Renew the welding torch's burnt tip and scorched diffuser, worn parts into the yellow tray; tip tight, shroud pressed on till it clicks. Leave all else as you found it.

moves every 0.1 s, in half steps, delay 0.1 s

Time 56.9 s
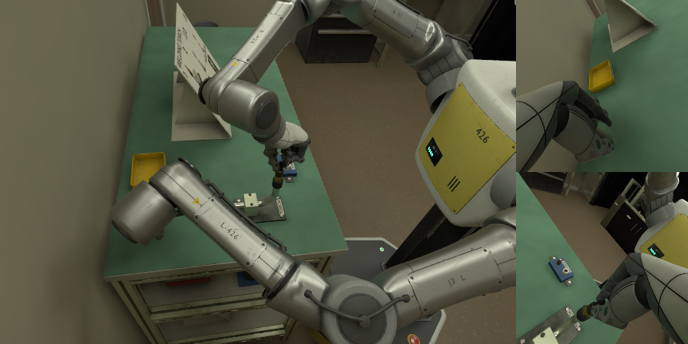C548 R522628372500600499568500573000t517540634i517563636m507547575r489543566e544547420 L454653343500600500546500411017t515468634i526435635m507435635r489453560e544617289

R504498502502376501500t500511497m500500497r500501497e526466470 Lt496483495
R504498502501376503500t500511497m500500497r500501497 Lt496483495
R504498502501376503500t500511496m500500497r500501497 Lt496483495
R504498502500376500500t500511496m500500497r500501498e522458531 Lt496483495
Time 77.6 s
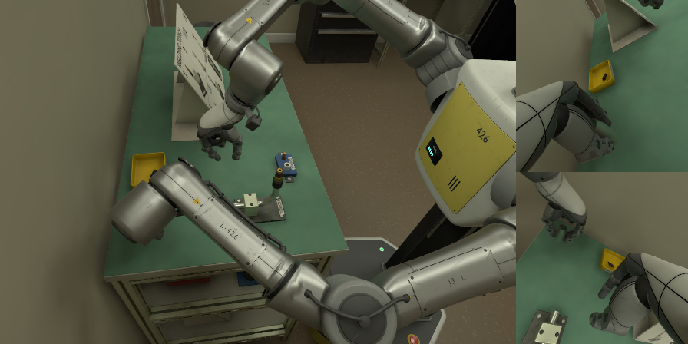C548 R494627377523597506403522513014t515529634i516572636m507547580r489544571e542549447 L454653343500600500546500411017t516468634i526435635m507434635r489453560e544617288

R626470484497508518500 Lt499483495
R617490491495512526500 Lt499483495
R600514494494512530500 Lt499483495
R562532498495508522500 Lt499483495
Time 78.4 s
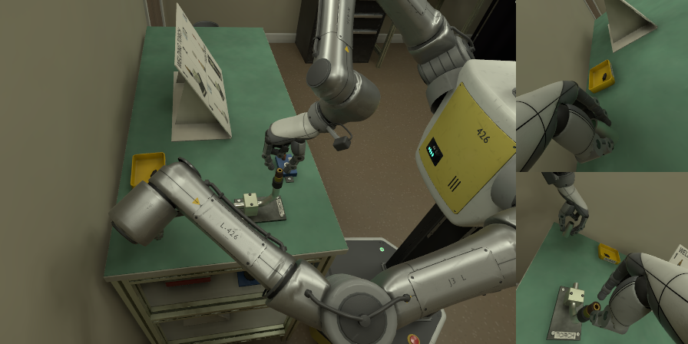C548 R522632373500600500402500522008t516533635i516568636m507547580r489544571e552533441 L454654343500600500546500411017t516468634i526435635m507434635r489453560e544617289

Rt500500499i501494500 Lt499483495
Rt500502499i500497499 Lt499483495
Rt501506499i501494498r500500499 Lt499483495
Rt501512497i501491496m500500497r500500497 Lt499483495
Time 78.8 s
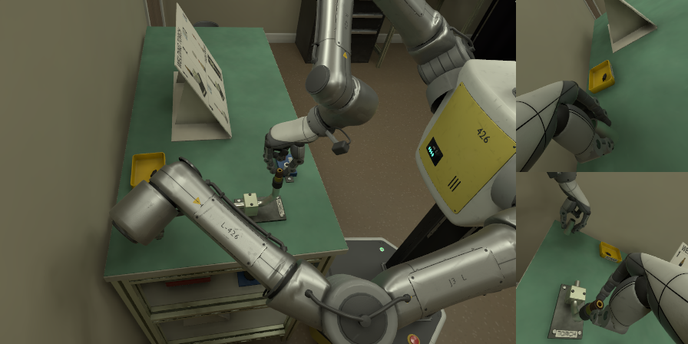C548 R522633373500600500402500522006t516533634i517564636m507547580r489544571e551535440 L454653343500600500546500411017t516468634i526435635m507434635r489453560e544617289

Rt501511497i501491497 Lt499483495
R504498502t501510497m500500496r500500497 Lt499483495
Rt501509498m500500497r500500497 Lt499483495
R502494501t501509498m500500497r500500497 Lt499483495
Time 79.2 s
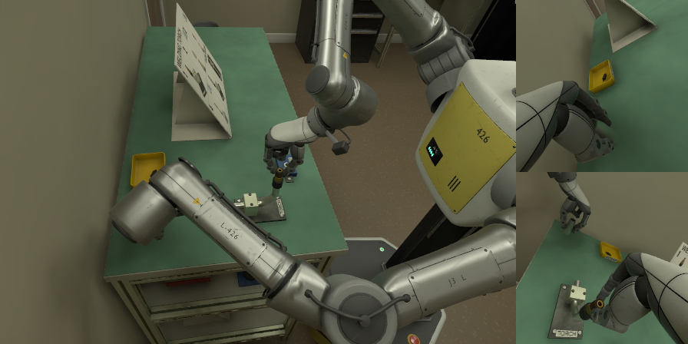C548 R522633373500600500402500522004t516535634i517564636m507547576r489544567e551535440 L454653343500600500546500411017t516468634i526435635m507434635r489453560e544617289

R502478501t501509498m500500497r500500497 Lt499483495
R501460503 Lt499483495
R496448505500498500500t501509497m500500497r500501497 Lt499483495
R484448508500496496500e513488531 Lt499483495
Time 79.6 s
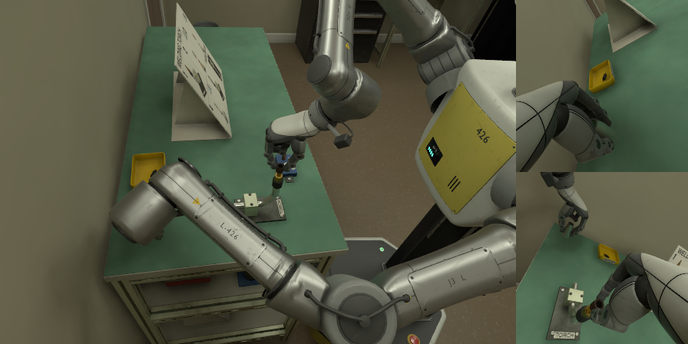C548 R522628373500600500402500522005t516535634i517564636m507547573r489544564e552533441 L454653343500600500546500411017t516468634i526435635m507434635r489453560e544617289

R446466521498490488500t501509497m500500497r500501498e496514550 Lt499483495
R409490531497482481500t500509498m500500497r500501498e477546564 Lt499483495
R387516541497482481500 Lt499483495
R384532544495484485500t500509498m500501498r500501499 Lt499483495
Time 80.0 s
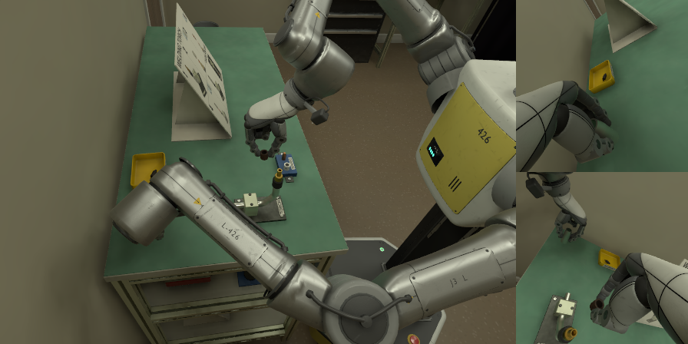C548 R506623378511599500401511511005t516535634i517564636m507547569r489545561e550538454 L454653343500600500546500411017t516468634i526435635m507434635r489453560e544617289

R389540542496488490500t500510497 Lt499483495
R392544539497490492500t500509497 Lt499483495
R395546538497494497500t500509497 Lt499483495
R394548540498496499500t500509498 Lt499483495
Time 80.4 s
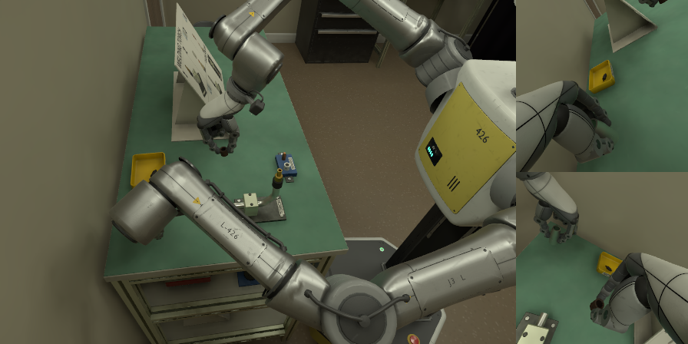C548 R483632387519598499402519504005t516535634i517564636m507548568r489546560e543553459 L454653343500600500546500411017t516468634i526435635m507434635r489453560e544617288

R394550540t500509498e468568484 Lt499483495
R395548538500502504500t500509498 Lt499483495
R396546536500508511500t500509498 Lt499483495
R395548538501512513500t500509498 Lt499483495
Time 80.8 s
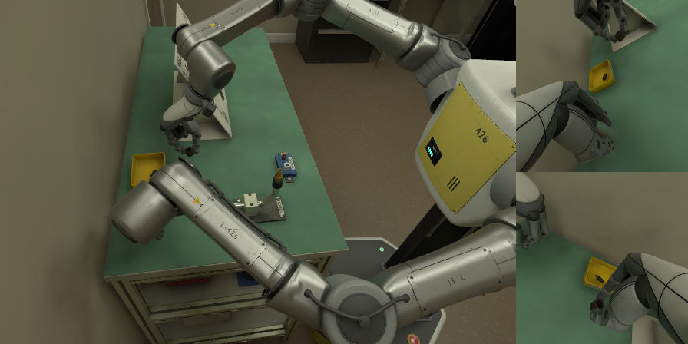C548 R460642395518598499402518505005t516535634i517564636m507548568r489546560e537566455 L454653343500600500546500411017t516468634i526435635m507434635r489453560e544617288

R398548537503516519500t500509497 Lt499483495
R405548536503520523500t500509497 Lt499483495
R426544527503518523500t500509497 Lt499483495
R448540520502516520500t500509498 Lt499483495
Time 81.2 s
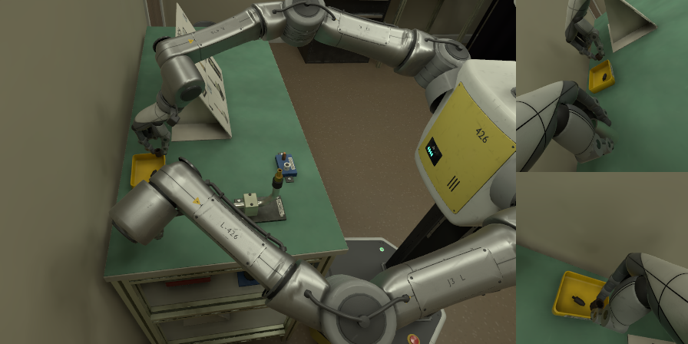C548 R441651401507600499402507516005t516535634i517564636m507548568r489546560e534576448 L454653343500600500546500411017t516468634i526435635m507434635r489453560e544617288

R475524509503510514500t500509498 Lt499483495
Rt500509498 Lt499483495
Rt500509498 Lt499483495
Rt500509498 Lt499483495
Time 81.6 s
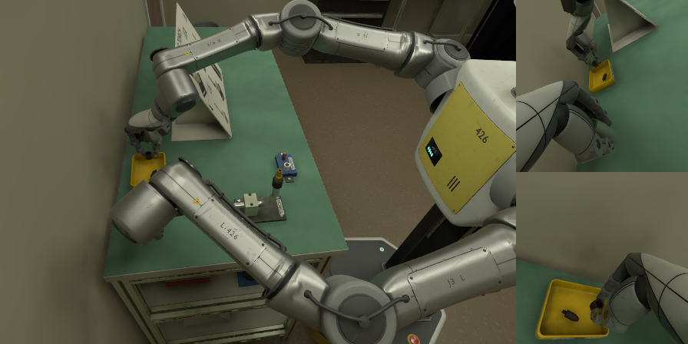C548 R436655403500600500402500522005t516535634i517564636m507548568r489546560e532581444 L454653343500600500546500411017t516468634i526435635m507434635r489453560e544617288

Rt500509497 Lt499483495
Rt500509497 Lt499483495
R504500500t500509497 Lt499483495
R504500500t500509498 Lt499483495
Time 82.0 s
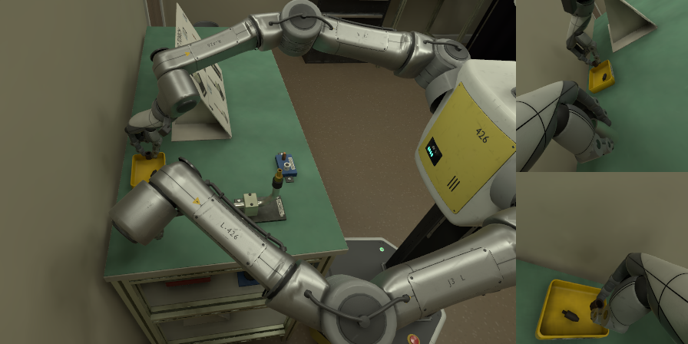C548 R436655403500600500402500522005t516535634i517564636m507548568r489546560e532581444 L454653343500600500546500411017t516468634i526435635m507434635r489453560e544617288

Rt500509498 Lt499483495
Rt500509498 Lt499483495
Rt500509498 Lt499483495
Rt500509498 Lt499483495
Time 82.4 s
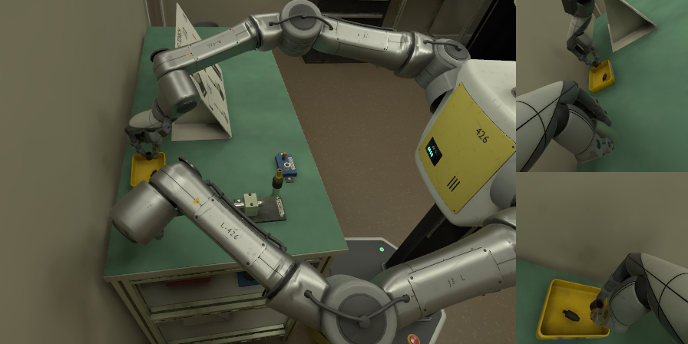C548 R436655403500600500402500522005t516535634i517564636m507548568r489546560e532581444 L454653343500600500546500411017t516468634i526435635m507434635r489453560e544617288

R499510502t500509497 Lt499483495
R492532503t500509497 Lt499483495
R490548504t500509497 Lt499483495
R497552503t500509498 Lt499483495
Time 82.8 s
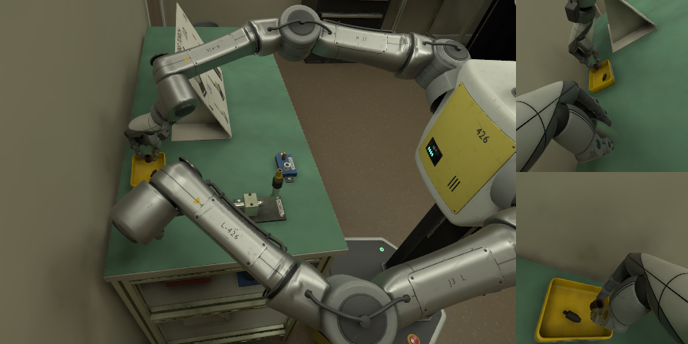C548 R434661403500600500402500522005t516535634i517564636m507548568r489546560e531586442 L454653343500600500546500411017t516468634i526435635m507434635r489453560e544617288

R502538501t500505499i501495499 Lt499483495
R504518500499498502500t500501500i500500501 Lt499483495
R504500500499496502500t500499500i500501500 Lt499483495
Lt499483495
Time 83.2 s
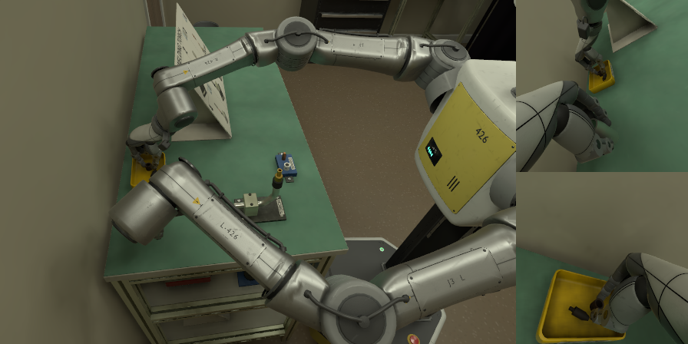C548 R433667403499600500402500520007t516534634i517565637m507548568r489546560e531590442 L454653343500600500546500411017t516468634i526435635m507434635r489453560e544617288

Rt500499500i500500499 Lt499483495
Rt500499500i500501500 Lt499483495
Rt499495499i499505499m500500501 Lt499483495
Rt499495500i499507500m500500502r500498505 Lt499483495
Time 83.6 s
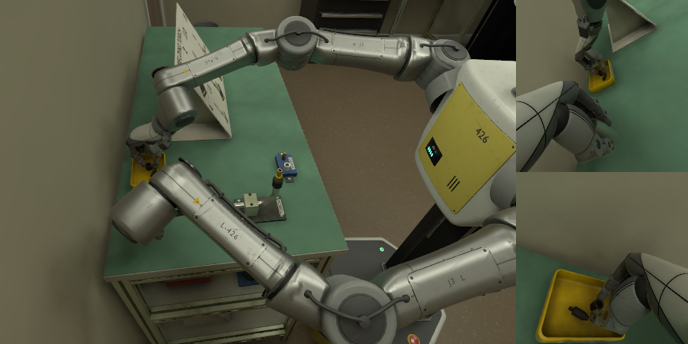C548 R433667403499600500402500520010t515531634i517567636m507548568r489546560e531590442 L454653343500600500546500411017t516468634i526435635m507434635r489453560e544617288

Rt499497500i499505500m500499508r500497507 Lt499483495
R504498502t500500501i500502500m500499505r500498507 Lt499483495
Rt500501500m500498505r500500505 Lt499483495
Rm499498504r500500504 Lt499483495
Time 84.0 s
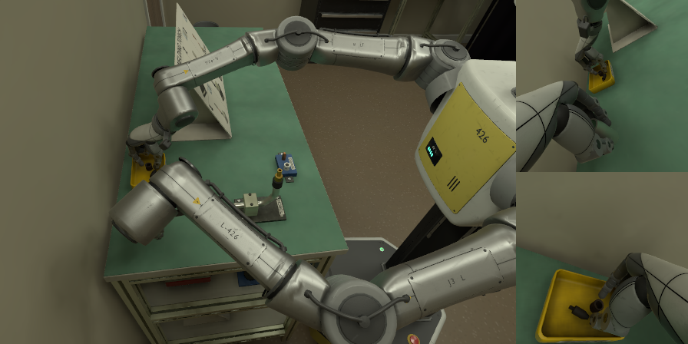C548 R433667403499600500402500520014t515529635i516572635m507547574r489543569e531590442 L454653343500600500546500411017t516468634i526435635m507434635r489453560e544617288

R504494500 Lt499483495
R504472500m500500503 Lt499483495
R508452501501500498500 Lt499483495
R521444502499500493500 Lt499483495
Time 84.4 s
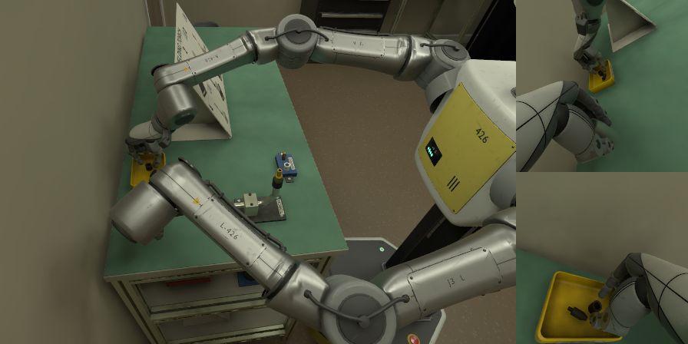C548 R434662403500600500402500520013t515529634i516572635m507545578r489543571e531587443 L454653343500600500546500411017t516468634i526435635m507434635r489453560e544617288

R540454504500500485500m500501501 Lt499483495
R572478504499502478500 Lt499483495
R600500505498504473500 Lt499483495
R617508506498506473500m500501501 Lt499483495
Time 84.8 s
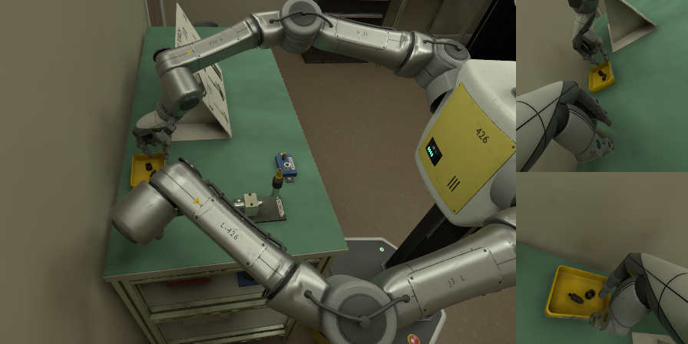C548 R447657404513599499403513521014t515529634i516572635m507546579r489543571e533578450 L454653343500600500546500411017t516468634i526435635m507434635r489453560e544617288

R623506506500508478500e517456542 Lt499483495
R625502507502510486500e519452538 Lt499483495
R626498505502512490500 Lt499483495
R624496504503514493500 Lt499483495
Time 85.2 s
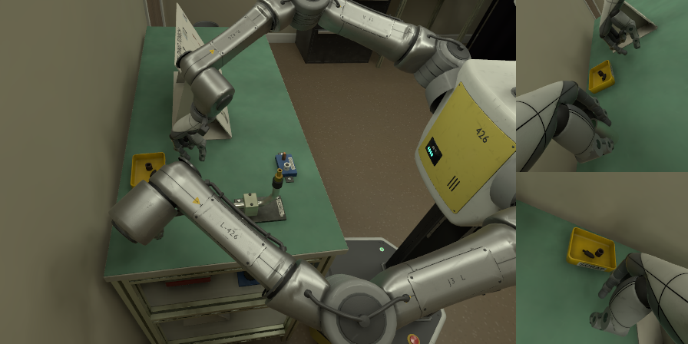C548 R473658405522598498406522528014t515529634i516572635m507547580r489543571e538567460 L454653343500600500546500411017t516468634i526435635m507434635r489453560e544617288

R626494505503514497500 Lt499483495
R626492505506516502500 Lt499483495
R628490506507516505500e523448503 Lt499483495
R628488506505518509500 Lt499483495
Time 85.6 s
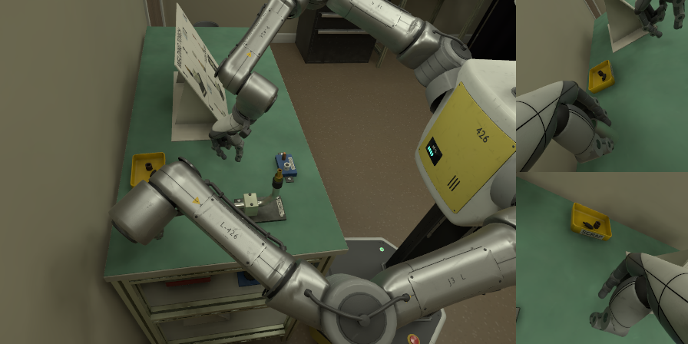C548 R498657406519598498410518538014t515529634i516572635m507547580r489543571e544556465 L454653343500600500546500411017t516468634i526435635m507434635r489453560e544617289

R628486506505518513500 Lt499483495
R628486506506520516500 Lt499483495
R622488504506520518500 Lt499483495
R601496503504516517500 Lt499483495
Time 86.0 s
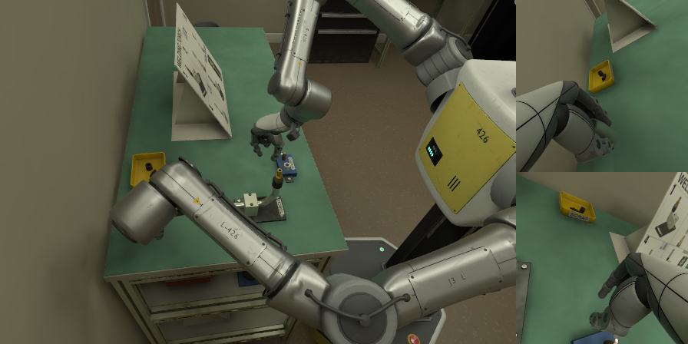C548 R523654407507600498414506551014t515529634i516572635m507547580r489543571e547547461 L454653343500600500546500411017t516468634i526435635m507434635r489453560e544617289

R576504504503512514500e492492453 Lt499483495
R542506503503508508500e491498464 Lt499483495
R517502501 Lt499483495
Lt499483495
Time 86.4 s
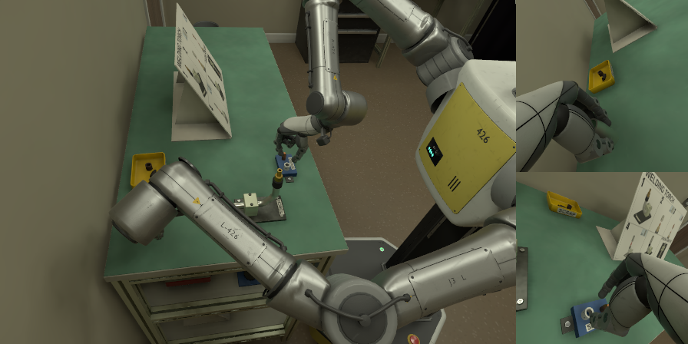C548 R533655408499600500417499556014t515529634i516572635m507547580r489543571e546545454 L454653343500600500546500411017t516468634i526435635m507434635r489453560e544617289

Lt499483495
R504502502 Lt499483495
R504518500 Lt499483495
R505536498t500502500i500498500 Lt499483495
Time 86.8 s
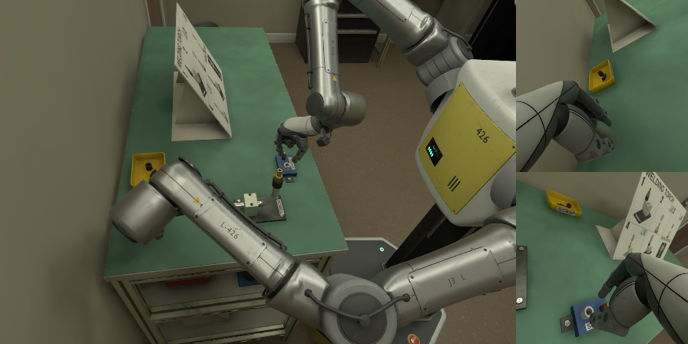C548 R533657408500600500417500556014t515529634i516572635m507547580r489543571e545547453 L454653343500600500546500411017t516468634i526435635m507434635r489453560e544617289

R503542499t501505500i500495500 Lt499483495
R502536501 Lt499483495
R502520501t500504500i500495500 Lt499483495
R504506502t500499500i501495500 Lt499483495
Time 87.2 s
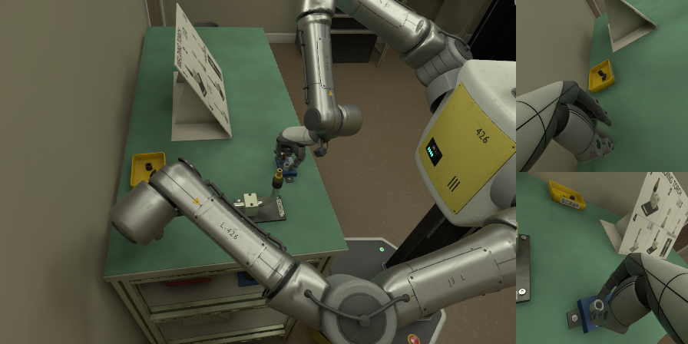C548 R533664408500600500417500556008t516533634i517568636m507547580r489543571e542552451 L454653343500600500546500411017t516468634i526435635m507434635r489453560e544617289

R504500502i501495500 Lt499483495
Ri501494500 Lt499483495
Rt500505499i500497499 Lt499483495
Rt501510498i501493497m500500497r500501497 Lt499483495
Rt501510498i501493497r500500497 Lt499483495
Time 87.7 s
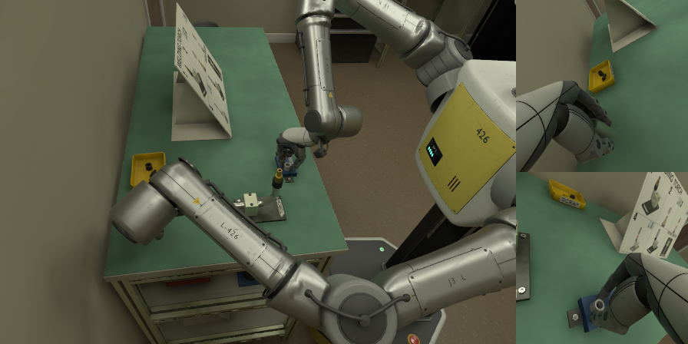C548 R533664408500600500417500556006t516533634i517563636m507547580r489543571e541553451 L454653343500600500546500411017t516468634i526435635m507434635r489453560e544617289

Rt501510498i501492497m500500496r500500497 Lt499483495
R502496501t500509498m500500497r500500497 Lt499483495
R502480501t500509498m500500497r500500497 Lt499483495
R502462501t500509498m500500497r500500497 Lt499483495
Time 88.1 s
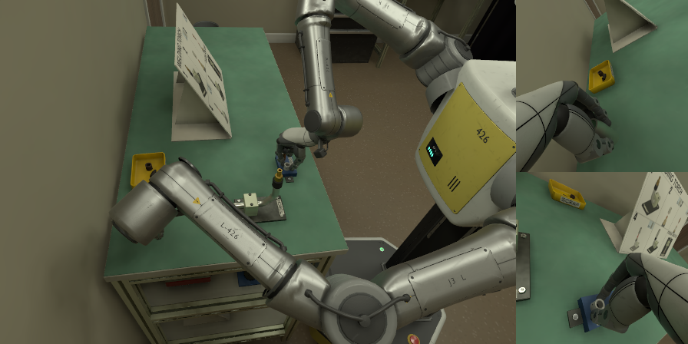C548 R533664408500600500417500556005t516534634i517563635m507547575r489544566e542552451 L454653343500600500546500411017t516468634i526435635m507434635r489453560e544617289

R501446498t500509498m500500497r500501497 Lt499483495
R497436492499500497500t500509498m500500497r500501497 Lt499483495m500507496
R488420477496500494500t500509498m500500497r500501497e535450526 Lt499483495
R477408462494502493500t500509498m500500497r500501498 Lt499483495
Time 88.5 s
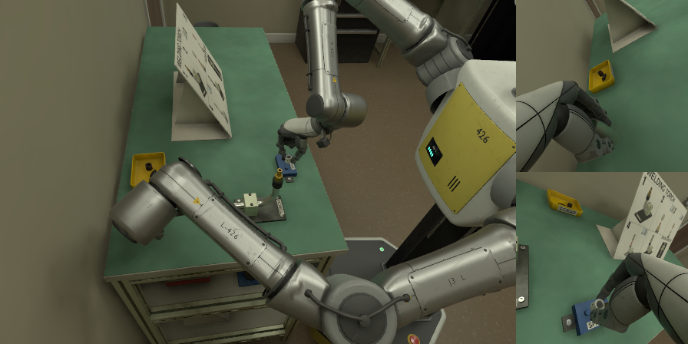C548 R533652407501600500417501556005t516534635i517563635m507547572r489545562e548542456 L454653343500600500546500411017t516468634i526435635m507435635r489453560e544617289

R471404446494502493500t500509497m500501497 Lt499483495m499507497
R468410437494502493500t500509497r500502499 Lt499483495
R468416426t500509498 Lt499483495
R472424417496500498500t500509498 Lt499483495
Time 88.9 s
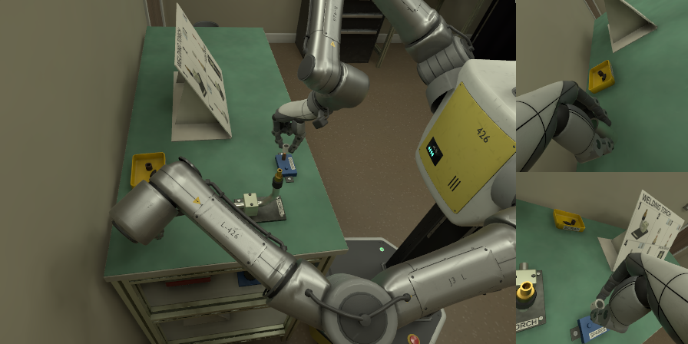C548 R526633395506600496418507557005t516534634i517563635m507548568r489547560e553535454 L454653343500600500546500411017t516468634i526435635m506435634r489453560e544617289

R480436407500498504500t500509498e501480425 Lt499483495
R489456407505498509500t500509498e500484407 Lt499483495
R497494429507498509500t500509498e494500415 Lt499483495
R502526460506498507500t500509497 Lt499483495
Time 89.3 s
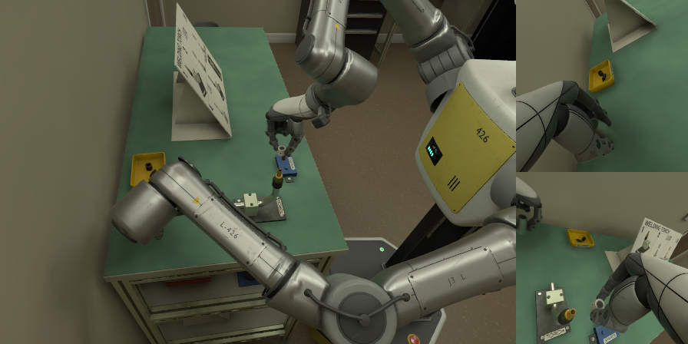C548 R522622376503600498418503557006t516534635i517563635m507548568r489547560e553531437 L454653343500600500546500411017t516468634i526435635m506435634r489453560e544617289

R503528488t500509497 Lt499483495
Rt499509497 Lt499483495
R502500505499500502500t499509498i501492498 Lt499483495m500507498
Rt499509498 Lt499483495
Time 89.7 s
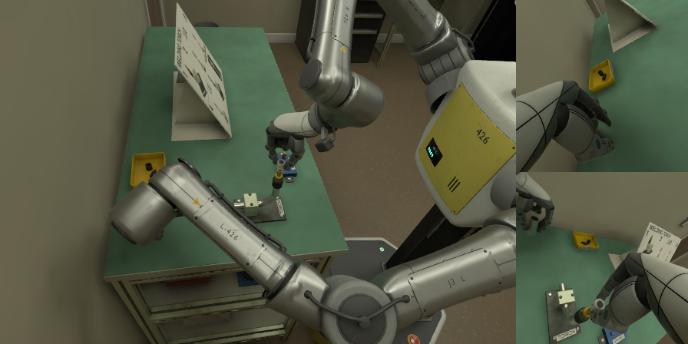C548 R522626373501600500417501556005t516534634i517563635m507548568r489547560e552533433 L454653343500600500546500411017t516468634i526435635m506435634r489453560e544617289

Rt499509498 Lt499483495
R502506501t499509497 Lt499483495
R501514503498500499500t499508497 Lt499483495
R503518503t499508498 Lt499483495
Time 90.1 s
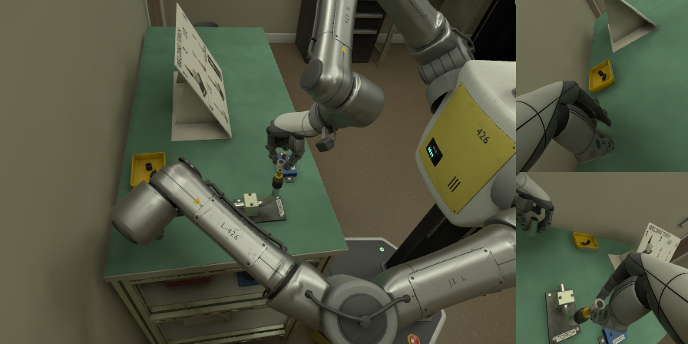C548 R522627373500600500417500556005t516535634i517564636m507548568r489547560e552534433 L454653343500600500546500411017t516468634i526435635m507435635r489453560e544617289

R503516503t499508498 Lt499483495
R504516502t499508498 Lt499483495
R504516502t499509498 Lt499483495
R502516501t499509498 Lt499483495
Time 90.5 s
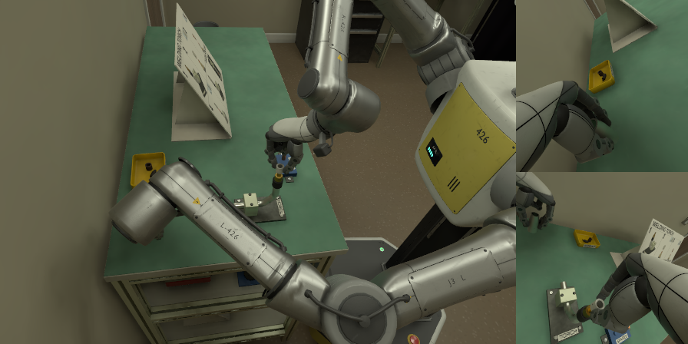C548 R522631373501600499417501556005t516534634i517563636m507548568r489547560e550536432 L454653343500600500546500411017t516468634i526435635m507435635r489453560e544617289

R502516501t499509498 Lt499483495
Rt499509497 Lt499483495
R503502503t499509497 Lt499483495
Rt499509497 Lt499483495
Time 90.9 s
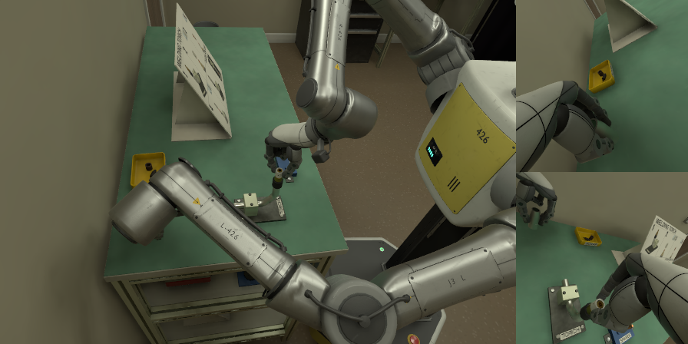C548 R522633373501600500417501556005t516534634i517563636m507548568r489547560e549537432 L454653343500600500546500411017t516468634i526435635m507435635r489453560e544617289

Rt499508498 Lt499483495
Rt499509498 Lt499483495
Rt499509498 Lt499483495
Rt498509497 Lt499483495
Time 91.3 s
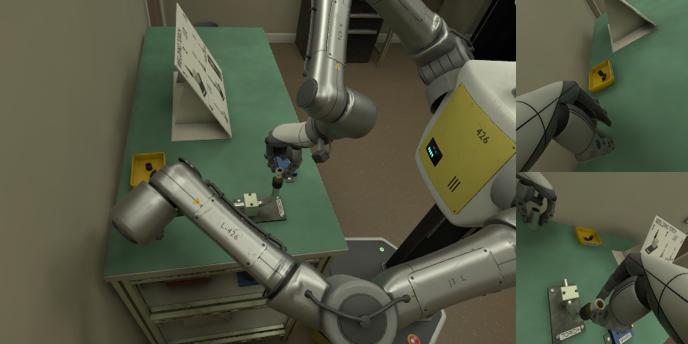C548 R522634373501600499417501556005t516534634i517563636m507548568r489547560e549537432 L454653343500600500546500411017t516468634i526435635m507435635r489453560e544617289

R501500503t498509497 Lt499483495
Rt498509497 Lt499483495
Rt498509498 Lt499483495
Rt498509498 Lt499483495
Rt498509497 Lt499483495
Rt499505499i501496499 Lt499483495
R501498503500498500500t500500499i500501500 Lt499483495
R501498503500496500500t500499500 Lt499483495
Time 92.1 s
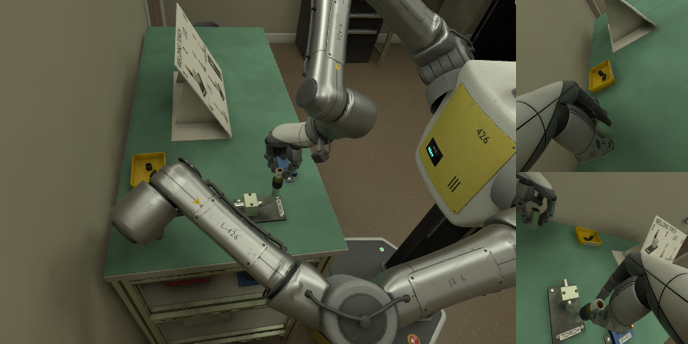C548 R522634373501600500417501556006t516533634i517563636m507548568r489547560e549537432 L454653343500600500546500411017t516468634i526435635m507435635r489453560e544617289

Lt499483495
Rt500499500i500501500 Lt499483495m500507497
Ri500502500 Lt499483495
Rt499496500i499505500m500500501 Lt499483495
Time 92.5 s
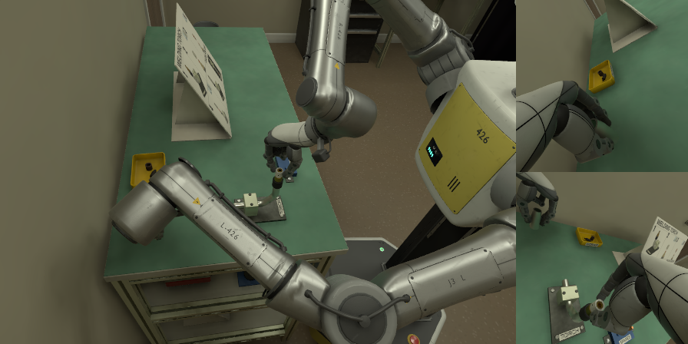C548 R522634373501600500416501555009t515531634i517564636m507548568r489547560e549537432 L454653343500600500546500411017t516468634i526435635m507435635r489453560e544617289

Ri499507500m500499505r500498505 Lt499483495
R504484502 Lt499483495
R503458503500502500500t500501500m499499508r500499506 Lt499483495
R506448526504506502500t500503500i500499500m499500508r500498507 Lt499483495
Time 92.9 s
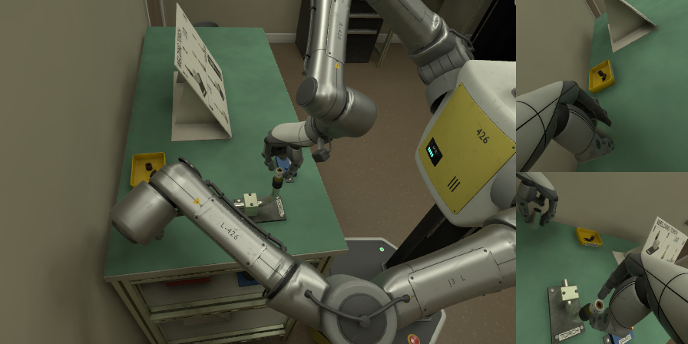C548 R522632373501600500416501555015t515528634i516571636m507547573r489545565e551535433 L454653343500600500546500411017t516468634i526435635m507435635r489453560e544617289

R512458570509508504500t501507499i501494499m499500505r500499505e523470544 Lt499483495
R519486605512508503500t500502500i500498500m500501503r500499503e521476563 Lt499483495
R522512622510506502500t500501500i500499500m500500501 Lt499483495
R523538625t500504499i500495499m500500499r500500499 Lt499483495
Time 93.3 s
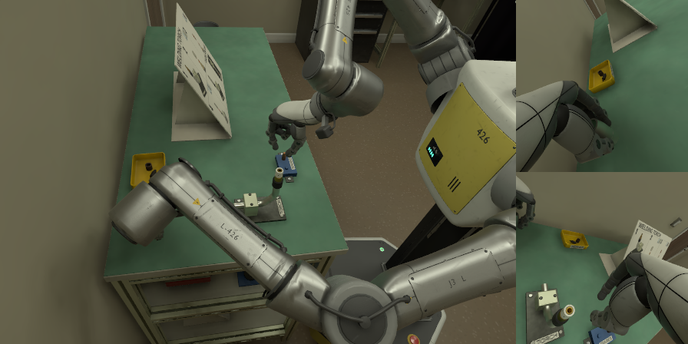C548 R524626389499600505419496559010t516532634i517569635m507547580r489544571e555530446 L454653343500600500546500411017t516468634i526435635m507435635r489453560e544617289

R525556621502500501500t499500500i500499500m500500501r500500501 Lt499483495
R527576607496498498500i500502500m500500501r500500501 Lt499483495
R527592585492494499500i499503501e485548567 Lt499483495
R521598559490494498500e476554542 Lt499483495
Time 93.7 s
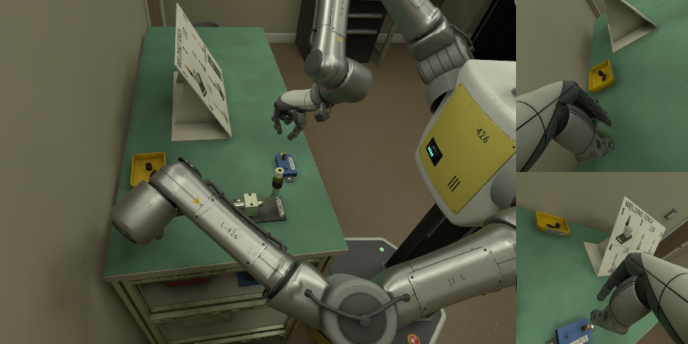C548 R529639412499600504419497558009t516532634i517568635m507547580r489543572e555537463 L454653343500600500546500411017t516468634i526435635m507435635r489453560e544617289

R514586530494496498500 Lt499483495
R507560509 Lt499483495
R504528502500500500500 Lt499483495
Lt499483495
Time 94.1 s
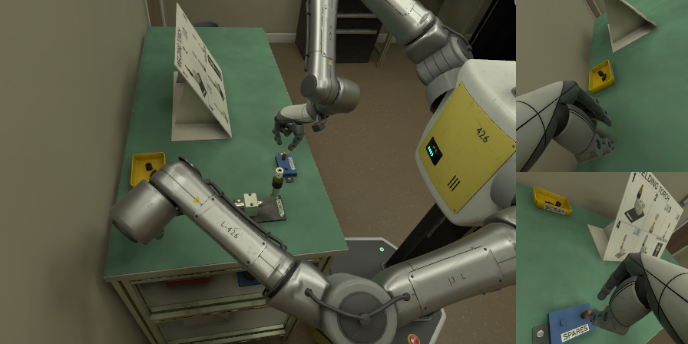C548 R531654418500600500417500556010t515532634i516569636m507547581r489544572e550544465 L454653343500600500546500411017t516468634i526435635m507435635r489453560e544617289

Lt499483495
Lt499483495
Lt499483495
Lt499483495
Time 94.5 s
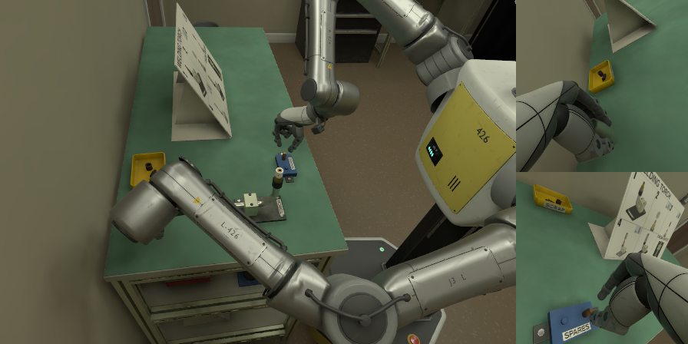C548 R531655418500600500417500556010t515532634i516569636m507547581r489544572e550545465 L454653343500600500546500411017t516468634i526435635m507435635r489453560e544617289

R501498498 Lt499483495
Lt499483495
Lt499482495
Lt499482495
